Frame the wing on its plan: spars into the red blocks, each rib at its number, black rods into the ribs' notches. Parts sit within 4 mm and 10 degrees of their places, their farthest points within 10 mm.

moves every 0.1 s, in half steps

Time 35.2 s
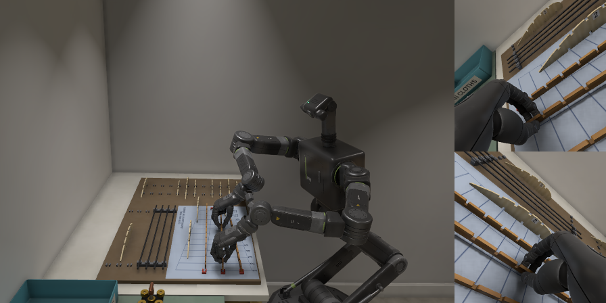C518 R504692611493600500400493495000t515540625i524555625m506555625r490542556l478542551e523629690 L507691549492600500600508504001t516461624i524445625m507445625r490457556l478458551e612649541

R501502503 L503502503
R501504503 L503506503500498500500
R501506503 L503508503
R501506503 L501508503
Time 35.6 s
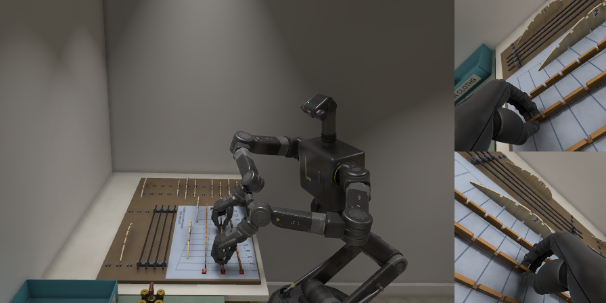C518 R504693611493600500400493495000t515540625i524555625m506555625r490542556l478542551e523629690 L507693549492600501600508505001t516461624i524445625m507445625r490457556l478458551e613650541

R501508503 L501506503
R501508503 L501508503
R501508503 L501508503
R501508503 L501506503
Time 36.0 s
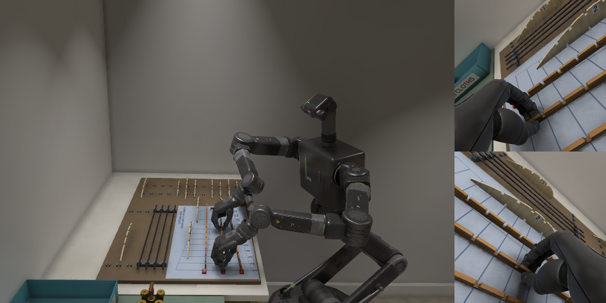C518 R504695611493600500400493495000t515540625i524555625m506555625r490542556l478542551e523630689 L507695549492600500600508505001t516461624i524445625m507445625r490457556l478458551e613651541

L501502503
hold
hold
R501500503502500501500t501506498i499497499m500497499 L501502503t500495498i499503499m500502499
R501502503t500499500i500499500m500499500 Lt500501500i500501500m500500501
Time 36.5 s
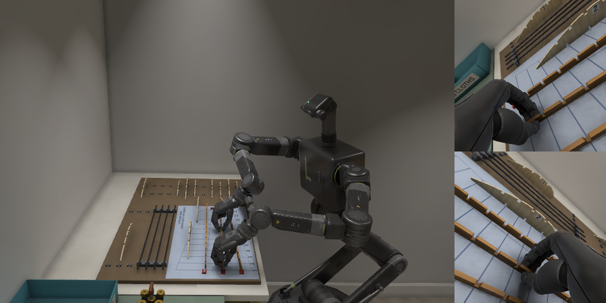C518 R504695611493600500400493495001t515539625i524555625m506555626r490542556l478542551e523631689 L507695549492600500600508505001t516461624i524445625m507445625r490457556l478458551e613651541

R501500503i500501500m500501500 Li500499500m500499500
Rt500499500i500502500m500502500 L501500503t500501500i500498500m500498500
R501498503t500498500i500503500m500502500 Lt500502500i500498500m500498499
R501496503t500496500i500503500m500503500 L501494503t500503500i500497500m500497500
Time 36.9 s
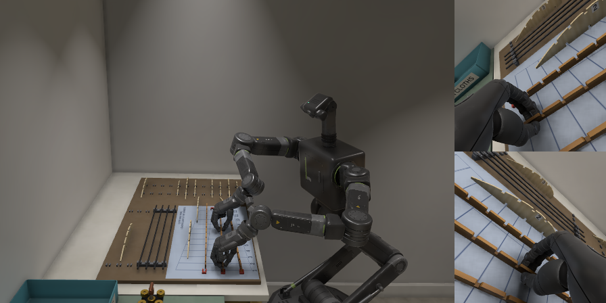C518 R504695611493600501400493495003t515539625i524557626m507557626r490542556l478542551e523631689 L507696549492600500600508505004t515463624i524443625m507443625r490457556l478458551e613651541

R501488503t500492500i500505500m500505500r500500503l500498503 L501486503t500505500i500497500m500497500
R501476503t500491500i500503500m500503500r500499504l500499503 L501474503
R499458502t500496500r500497504l501498506 L501458504i500498500m500498500r500501502l500501501
R494448504t500500499r500499505l500500503 L494446506r500502506l500502505
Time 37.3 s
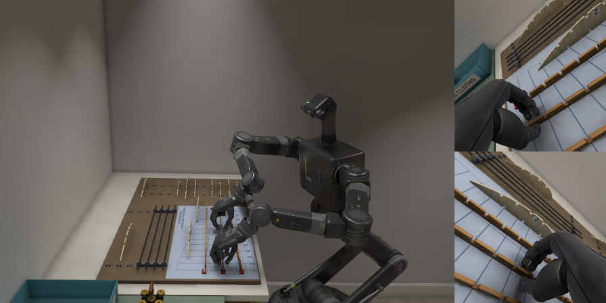C518 R504693611493600501400493495015t515531624i524561625m507561626r490541559l478541554e523629689 L507693549492600501600508505012t515467624i524440625m507440625r490457556l478458551e613650541

R468446514t500502500m500500499r500500504l500500503 L468444514m499499500r500502504l500501504
R441454524497500501500r500501503l500500502 L442454522r500503504l501501506
R425480529r500500502 L425478529498500499500r500502504
R427506528r500500502 L430506527i499499500l501501504e428498532
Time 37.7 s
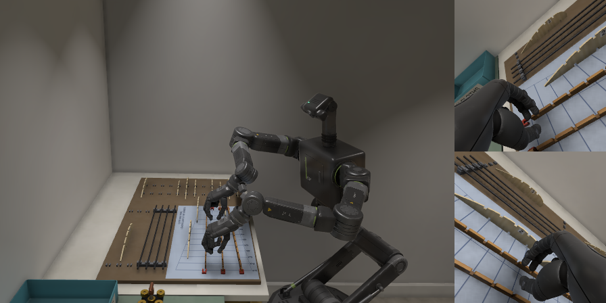C518 R496684613492600500400492495014t515532624i524561626m507561625r490541564l478540558e522625694 L500684552492600501600508505013t515467624i524439625m506439625r490460562l478461557e603647544

R451524519l500500501 L451522519e452502524
R477524511r500500501 L478526509r500499502
R497516503 L497516503
R501506503l501499501
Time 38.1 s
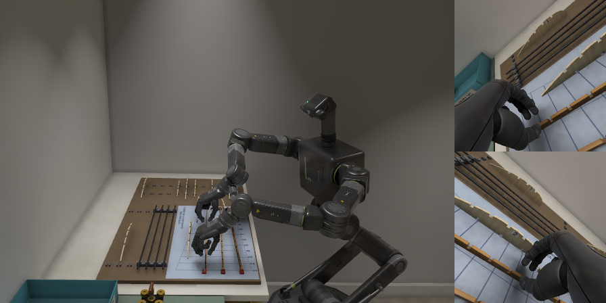C518 R488688616492600500400492495014t515532624i524561626m507561625r490541566l478540559e520628696 L491689554493600500600507505014t515467624i523439625m506439625r490460565l479461559e597648547

L501498503
hold
hold
hold
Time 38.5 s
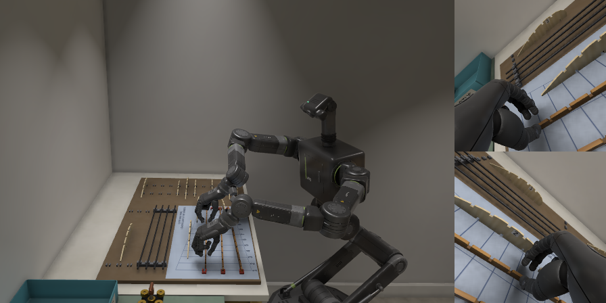C518 R488689616492600500400492495014t515532624i524561625m507561625r490540566l479539560e520628696 L491689555493600500600507505014t515467624i523439625m506439625r490460565l479461559e597648547

R501510503501500498500 L501510503499500497500
R501522504499500497500 L501522503
R499532504 L501530503
R499530504499500497500 L499526502
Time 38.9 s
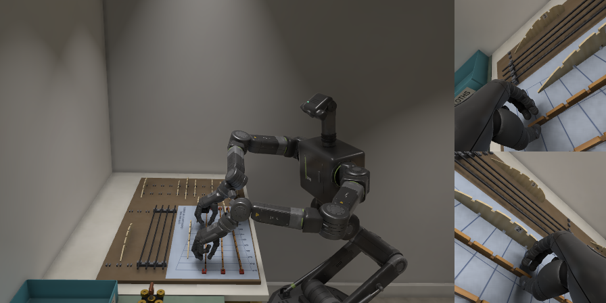C518 R487693616493600500400493495014t515532624i524561626m507561625r490540566l479539560e520630696 L491693555494600499600506505014t515467624i523439625m506439625r490460565l479461559e596650548

R501518503 L501516503
R503504503500500500500 L501506503500500500500
R501498503
hold
hold
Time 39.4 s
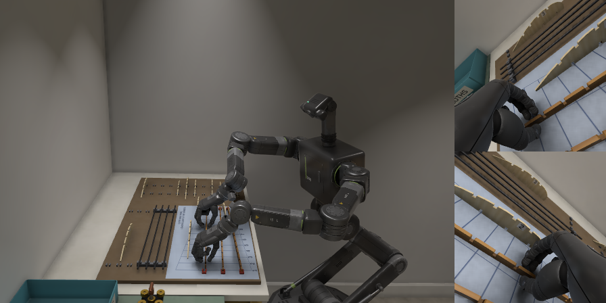C518 R488695616494600500400494495014t515532624i524561626m507561625r490540566l479539560e520631696 L491695555494600500600506505014t515467624i523439625m506439625r490460565l479461559e596651548

Rt500505500i499494500m500496500 Lt500497500i500505500m500504500
hold
Rt500505500i500494500m500496500 Lt500497501i500505500m500504501
Rt500505500i500494500m500495500 Lt499497501i500505500m500504501
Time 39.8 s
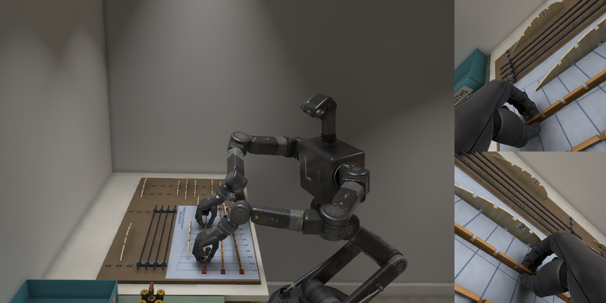C518 R487695616494600500400494495005t515537625i524556626m507557625r490540566l479539560e520631696 L491695555494600500600506505007t516465624i523443626m506443625r490460565l479461559e596651548

Rt500505500i500494500 Lt499496500i500505500m500505500
Rt500500499i500499499m500495500 Lt500494500i500505500m500506500
Rt500505498i499496498m500499499 Lt500496499i500502499m500502499
Rt501510497i499495498m499498499r500500498l500500498 Lt501492497i499503498m500502498r500500499l500500499
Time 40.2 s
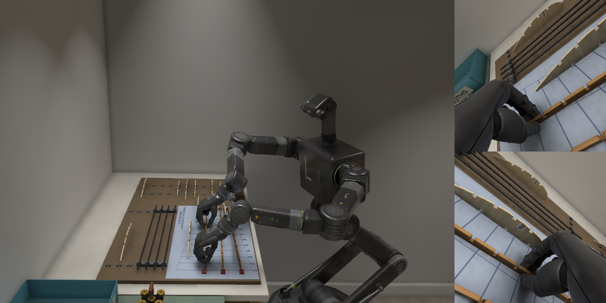C518 R487695616494600500400494495002t515536625i524554626m507554625r490540566l479539560e520631696 L491695555494600500600506505002t515463625i524447626m506446626r490460565l479461559e596651548

Rt501515496i498493498m499497498r500500497 Lt501488495i499505497m500504496r500500497l501500497
Rm499496498l501500497 Lt501487496i498506498m500505497
R501492503i498492497r500500497 L501490503t501489496r500500497l501499497
R501482503r500500497l501501497 L501480503r500500497l501500497
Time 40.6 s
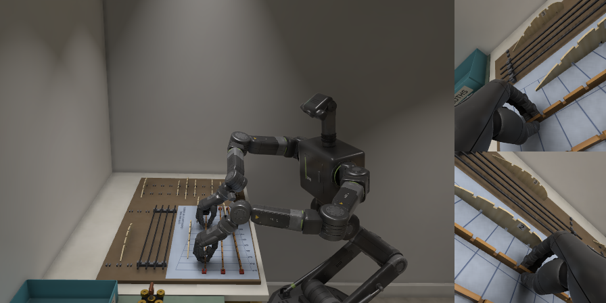C518 R487695616494600500400494495000t515539625i524554626m506555625r490540562l479539556e520631696 L491694555494600500600506505001t515462624i523446626m507446625r490460562l479461556e596651548

R501472503m500495497r500500497 L501472503i499507497l500500498
R501468503 L501468503r500500497l500500498
R501472503r500500497l500500498 L501474503
L501484503i499506498r500499497l500499498
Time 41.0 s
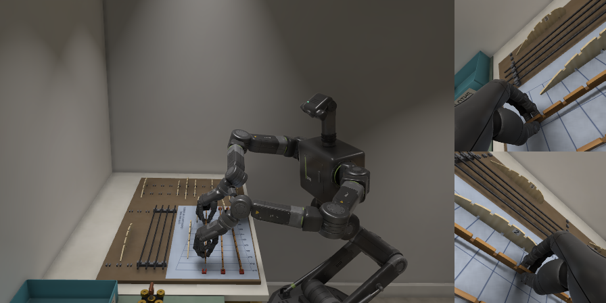C518 R488690616494600500400494495000t515539625i524553626m506554625r491540559l479540553e520629696 L491690554494600499600506505001t515462624i524447625m507446625r490460559l479461553e596649548

hold
R501498503m500496498r499501498l500501498
Lr500499499l500499499
R504496501 L502494501
R508488494499502502500r500502499l500501499 L502488494500502500500
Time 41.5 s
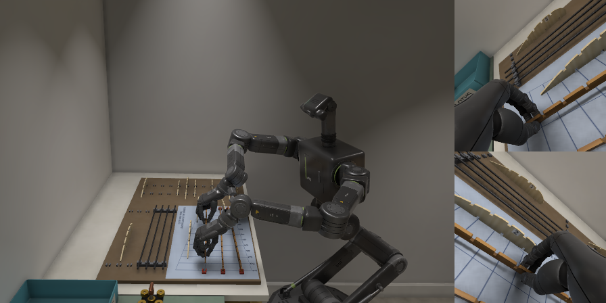C518 R488689616494600500400494495000t515539625i524554626m507554625r490541557l479541551e520629696 L491689554494600500600506505001t515462624i524446626m507446625r490459557l478459552e596649548

R514484484499506502500 L503484484499506502500r499498499l500499499
R520492473501508504500 L503492473501508504500
R524506468501510504500 L504506470501510504500
R520518477 L503518478
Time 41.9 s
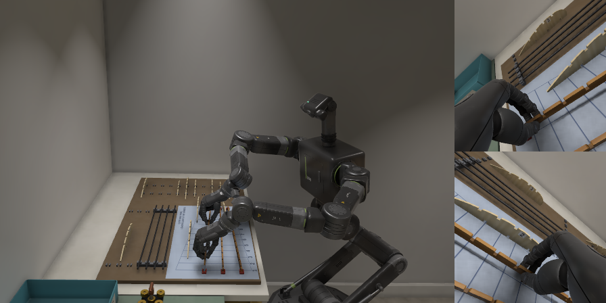C518 R491689611491600500400491501000t515539625i524553626m507554625r490543556l478542551e523628691 L491689549492600500600508500001t515462624i524446626m507446625r490457556l478458551e597649547

R510518491e504526482 L501520490499504502500
R502512501 L499512502
R501504504
hold
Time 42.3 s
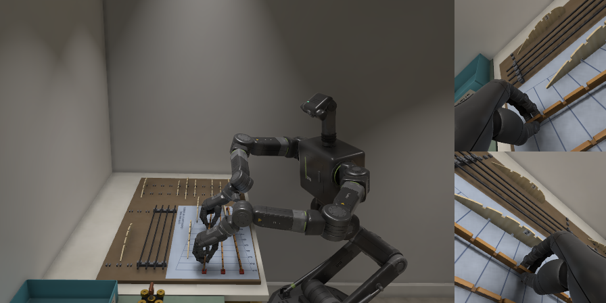C518 R492691610491600500400491501000t515539625i524554626m507554625r490543556l478542551e523631689 L491692549491600500600509499001t515462624i524446626m507446625r490457556l478458551e597651547

Lt502489496m499505498
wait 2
R501498503
R501502503 L503500503
R501506503e499518497 L504504501
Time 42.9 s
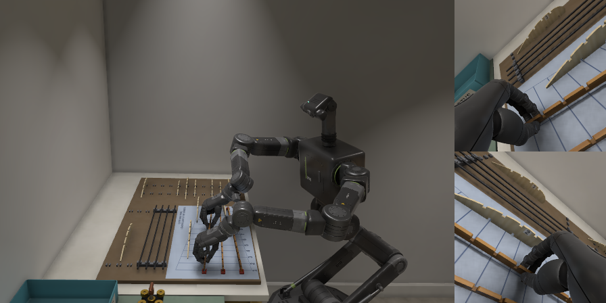C518 R492692610491600500400491501000t515539625i524554626m507554625r490543556l478542551e523632689 L491692548491600500600509499001t515462624i524447626m506446625r490457556l478458551e598651547

R502508501e498524499 L504506501
R501508503e497528497 L501508503
R499506502 L501506503
R501508503 L501508503
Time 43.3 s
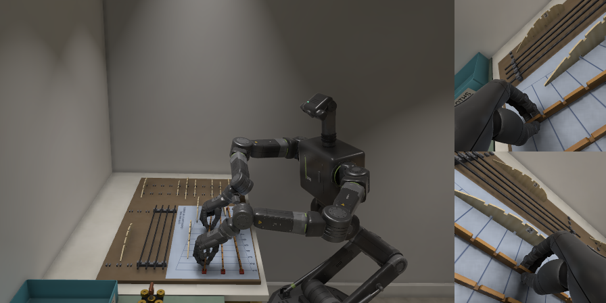C518 R492694610491600500400491501000t515539625i524554626m507554625r490543556l478542551e522636689 L491694548491600500600509499001t515462624i524446626m506446625r490457556l478458551e598652547

R501506503 L501506503
R501508503 L501506503i498507497
R501504503
L501500503
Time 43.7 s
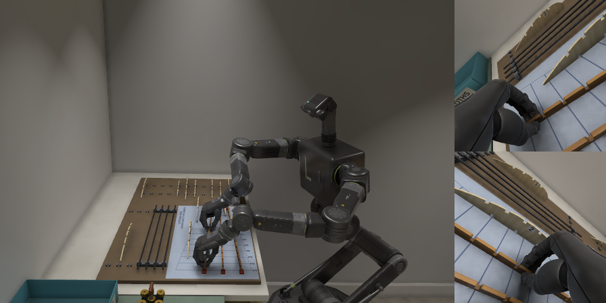C518 R492695610491600500400491501000t515539625i524554626m507554625r490543556l478542551e522636689 L491695548491600500600509499000t515462624i524447625m506446625r490457556l478458551e598652547

hold
hold
R501500503t501507498i499496499m500498499 L501500503t501494499i499503499m500502499
Rt500499500i500499500m500499500 Lt499500500i500500501m500501500
Ri500501500m500501500 Lt500501500i500499500m500499500
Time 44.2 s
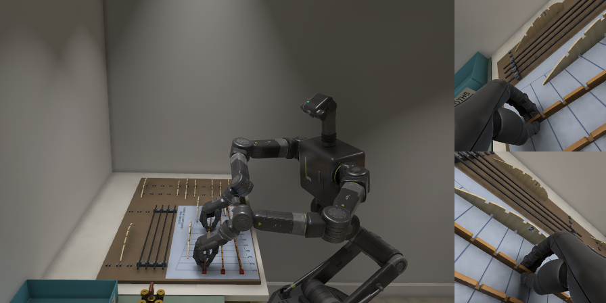C518 R492695610491600500400491501001t515538625i525554627m507555625r490543556l478542551e522636689 L491695548491600500600509499002t515463625i524446626m506446625r490457556l478458551e598652547

Rt500498500i500501500m500502500 Lt500501500i500499500m500498500
R501498503t500498500i500502500m500503500 L501498503t500502500i500498499m500497500
R501494503t500497500i500503500m500503500 L501494503t500503500i500497500m500497500
R501484503t500493500i499508499m500505500r500500503l500499503 L501484503t500506500i500494500m500495500r500501504l501501503
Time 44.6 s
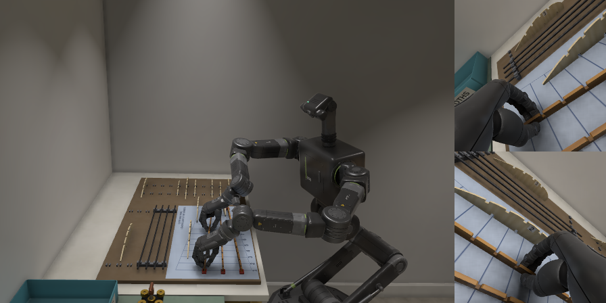C518 R492695610491600500400491501005t515537625i525556627m507557625r490543556l478542551e522636689 L491695548491600500600509499005t515464624i524444626m506444626r490457556l478458551e598652547

R501470503i499506499m500503500r500499504 L502470505t500507500i500495500l500501503
R502446507499498502500t500498499i499503499r500498507l501498506 L500450513t500503500m500497500r500502507l501502506
R506424513499496504500 L499438529497500501500t500499500l500501503e491470501
R512398527499490504500t500501500r500501503l500500503 L493442565496498501500r500499503l500500503e483468507
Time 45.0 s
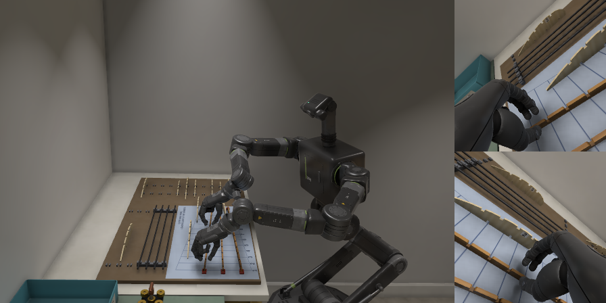C518 R492689610491600500400491500015t515531624i523562625m507561625r490541562l479540556e522632691 L491690549491600500600509499016t515470624i524439625m506439625r490459562l478460556e597649547

R520380541500482506500r500500502l500500502 L487452601494498500500r500500502l500500502e472472514
R524370553499476508500r500500502l500500502 L483464630492498499500r500500502e459480522
R527370558499474508500r500499502 L481468642492498499500r500501502e447480531
R526370560497476508500 L481474643492498499500l501500501e440482539
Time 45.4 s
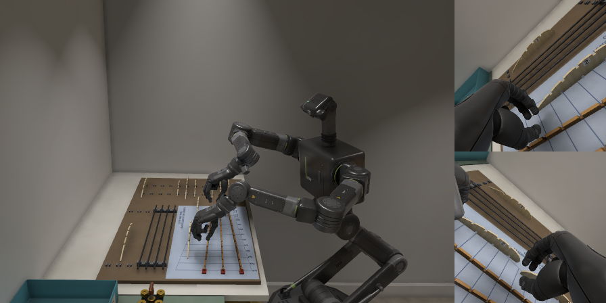C518 R496664619486599498402485487014t515532625i523562625m507561625r490541565l478540559e520619703 L488681571491600495600509500014t515468624i524439625m506439625r490459565l478460558e591645550

R527368558497476508500 L481476643492498499500e435480548
R529370558497474509500 L482482644492498499500l501501501
R528372560499472510500 L482482646492498499500
R529370563497472509500 L481490648492498499500
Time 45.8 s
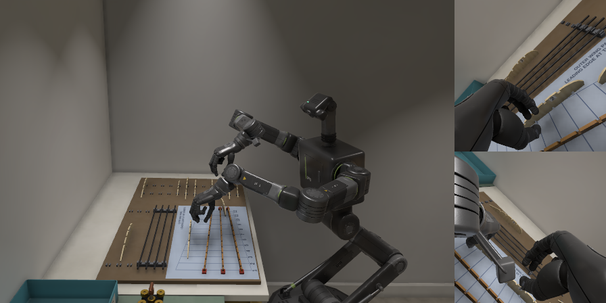C518 R500640630480598493407479471014t515532625i523562625m507561625r490540566l478540559e522608719 L484677598492599490600508501014t515468624i524439625m506439625r490460566l479461559e579641560

R529370565497472508500 L479492647492498499500e423482588
R529372565497472509500 L480498645491496501500e427482597
R529372565497472509500 L480500645489496501500e432484608
R531374563495472509500 L482504644492498499500e437492616
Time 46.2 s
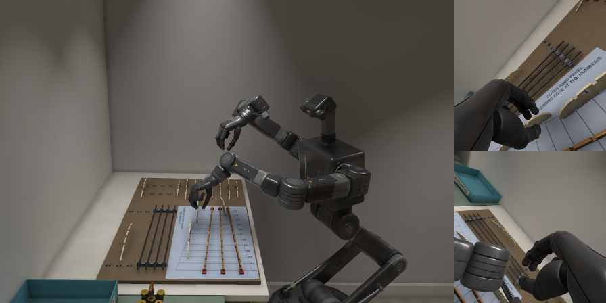C518 R505619640476596488414474457014t515532625i523562625m507561625r490540566l478540559e526601733 L481677622492598484600508503014t515468624i524439625m506439625r490460566l479461559e565638578

R529376563495472509500 L483508642492498499500e445494623
R529384558495474509500 L484510634492498499500
R525400551496476507500 L485510618493498502500
R520442534497484503500 L490518579496498501500
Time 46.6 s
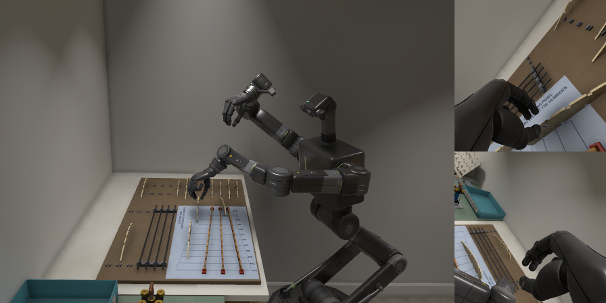C518 R510596652474594480424467443014t515532625i523562625m507561625r490540566l478540559e531597743 L477679648494597479600507504014t515468624i524439625m506439625r490460566l479461559e556637601

R513482517499492502500 L496526543497500501500
R508504503 L500520513
hold
R503498499500500500500 L503498499
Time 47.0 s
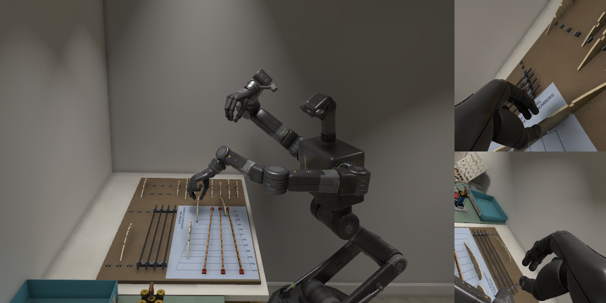C518 R511592655474594478428466439014t515532625i523562625m507561625r490541566l478540559e531598746 L476683656493597477600508504014t515468624i524439625m506439625r490460566l479461559e555639607

hold
hold
hold
hold
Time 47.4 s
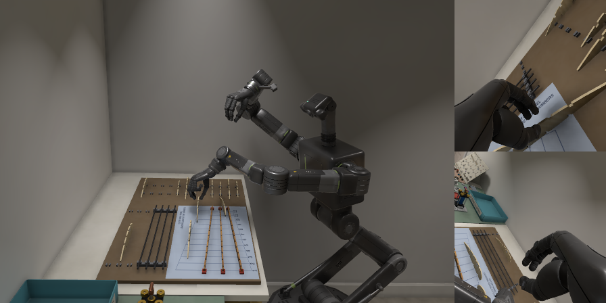C518 R511592655474594478428466439014t515532625i523562625m507561625r490540566l478540559e531598746 L476683656493597477600508504014t515468624i524439625m506439625r490460566l479461559e555639607

R504498493 L504498495
hold
R504498495
hold
L503496499
hold
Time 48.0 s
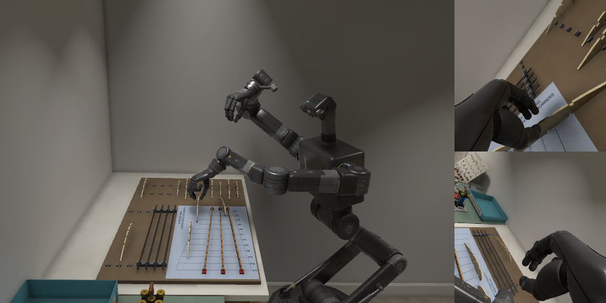C518 R511592655474594478428466439014t515532625i523562625m507561625r490540566l478540559e531598745 L476683656493597477600508504014t515468624i524439625m506439625r490460566l479461559e555639606

L503502499
L501514498501500498500
L501524498
L503530499
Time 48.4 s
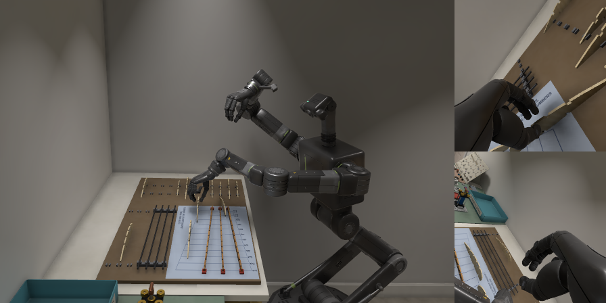C518 R511592655474594478428466439014t515532625i523562625m507561625r490540566l478540559e531598745 L476686656494597477600507504014t515468624i524439625m506439625r490460566l479461559e555641607

L503526499
L503514499
hold
hold
Lt500499500i500502500m500502500
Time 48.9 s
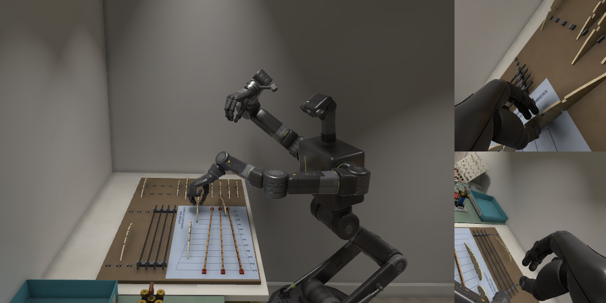C518 R512592655474594478428466439014t515532625i523562625m507561625r490540566l478540559e531598745 L476689656494597477600507504014t515468624i524439625m506439625r490460566l479461559e555643606

Lt500495500i500505500m500505500
Li500506500m500505500
Lt500495500i500506500m500506500
Lt500496500i500506500m500506500
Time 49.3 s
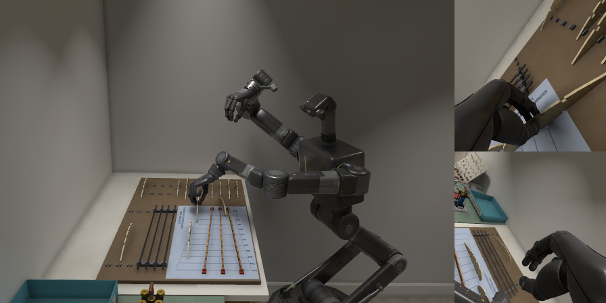C518 R511592655474594478428466439014t515532625i523562625m507561625r490541566l478540559e531598745 L476689656494597477600507504003t515463624i524445626m506445626r490460566l479461559e555643606

Lt500496500i500505500m500505500
Lt501495498i499503498m500502498
Lt501487495i498505497m499504496r500500497l500500498
L503498499t502481492i497507496m499507495
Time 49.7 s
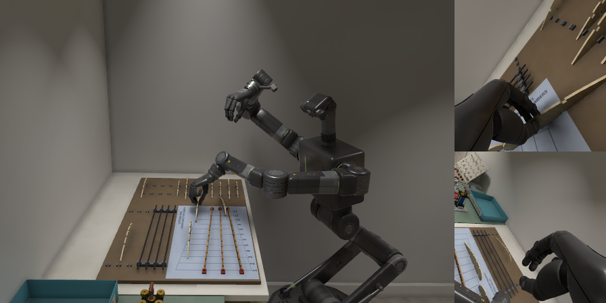C518 R511592655474594478428466439014t515532625i523562625m507561625r490540566l478540559e531598745 L476689656494597477600507504000t515461624i524447625m506446625r490460564l479461558e555643607

L503488499i498508497r500500497l501500497
L503474499i498509496m499509496r500500497l501499497e499482502
L503454499e499472502
L503440499r500500497l500500498e501466503
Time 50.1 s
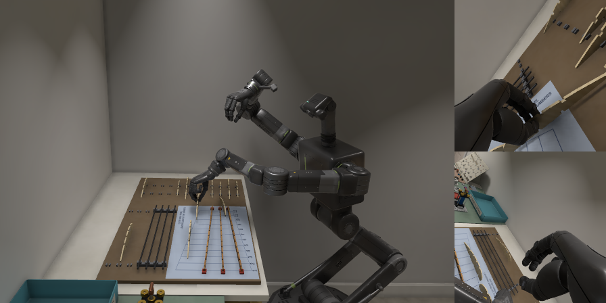C518 R511592655474594478428466439014t515532625i523562625m507561625r490540566l478540559e531598745 L476684656494597477600507504000t515461624i524447625m505447625r490460561l479460555e555640606

L503438499r500499497l500500498
L503448499
L503468499m500508496r500499497l500499498
L503484499
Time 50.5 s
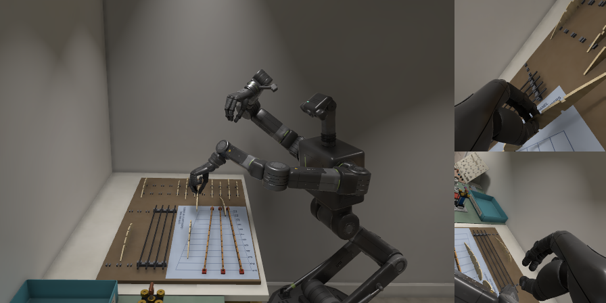C518 R512592655474594478428466439014t515532625i523562625m507561625r490540566l478540559e531598745 L476675656494597477600507504000t515461624i524447625m506447625r490459558l478460553e555635607

hold
Lr500499499l500499499
hold
L504496493500498500500
L508494477500490500500
L512490451500480500500
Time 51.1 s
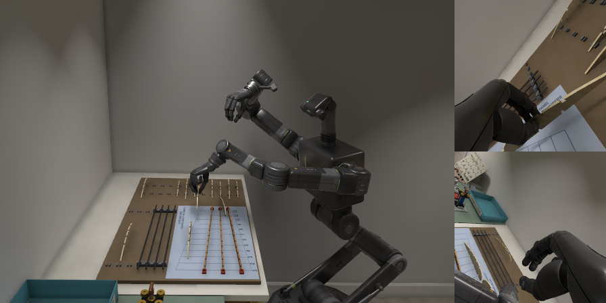C518 R511592655474594478428466439014t515532625i523562625m507561625r490540566l478540559e531598745 L476675655494597477600507504000t515461624i524447625m506447625r490458556l478459551e555635606

L516484421500468500500
L521480395500456500500e512486451
L525478377500448500500e516482446
L528478368500444500500e519484443
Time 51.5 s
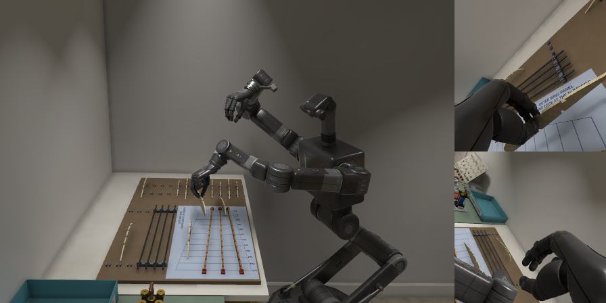C518 R511592655474594478428466439014t515532625i523562625m507561625r490540566l478540559e531598745 L479673640500597477596507526000t515461624i524447625m506447625r490458556l478459551e557633597

L529480364498444499500e518490447
L529484364498446499500e521496446
L529488364498446499500e522496448
L530492362498444499500e520500454
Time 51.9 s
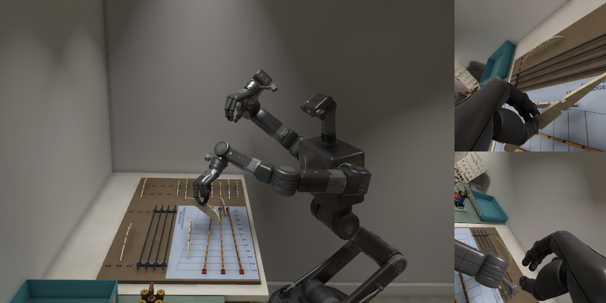C518 R511592655474594478428466439014t515532625i523562625m507561625r490540566l478540559e531598746 L485670612509597478578507562000t515461624i524447625m506447625r490458556l478459551e561632587

L533500361499444497500e521502457
L532506363499446497500e523506457
L531512365500446500500e519506462
L531518365498446499500
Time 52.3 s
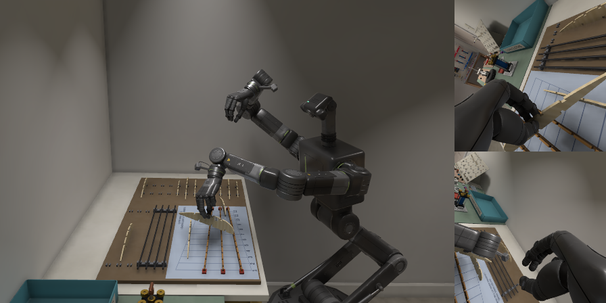C518 R512592655474594478428466439014t515532625i523562625m507561625r490540566l478540559e531598746 L491671586517597482551507586000t515461624i524447625m506447625r490458556l478459551e565632578

L533522366498446499500
L535526366498448499500
L535526368500448500500
L533526378500452500500
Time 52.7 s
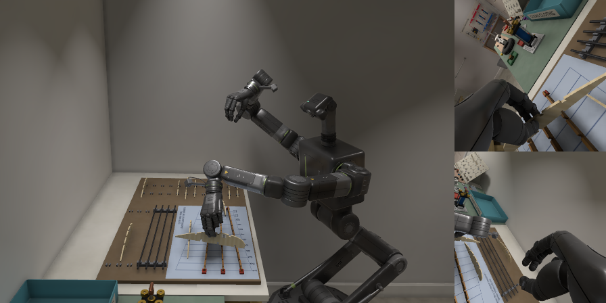C518 R512592654474594478428466439014t515532625i523562625m507561625r490540566l478540559e531598746 L497676561522597489518507598000t515461624i524447625m506447625r490458556l478459551e568636573

L530526394498458499500
L523524419498468499500
L514526452498482499500
L508522477500492500500
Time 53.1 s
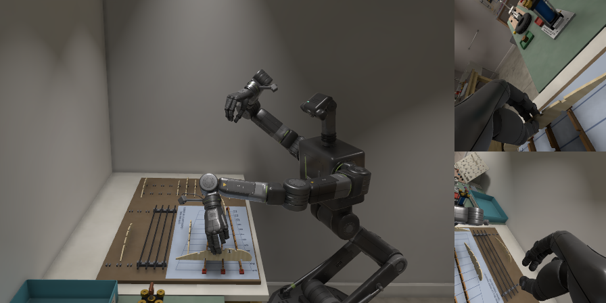C518 R512592654474594478428466439014t515532625i523562625m507561625r490541566l478540559e531598746 L502681544525597494496507600000t515461624i524447625m506447625r490458556l478459551e568639573

L504514495
hold
hold
hold
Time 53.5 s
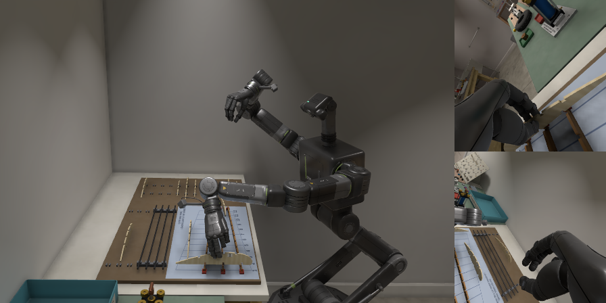C518 R512592654474594478428466439014t515532625i523562625m507561625r490541566l478540559e531597746 L502683543525597495495507600000t515461624i524447625m506447625r490458556l478459551e568640573

hold
hold
L501496503
hold
L501496503
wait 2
L502500501e497494503
L502504501498500499500
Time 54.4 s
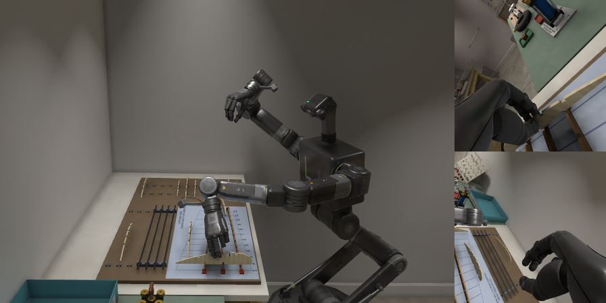C518 R512592654474594478428466439014t515532625i523562625m507561625r490540566l478540559e531598746 L502683544525597495495507600000t515461624i524447625m506447625r490458556l478459551e568640573

L502506501
L502508501
L502510501499500497500
L500510500
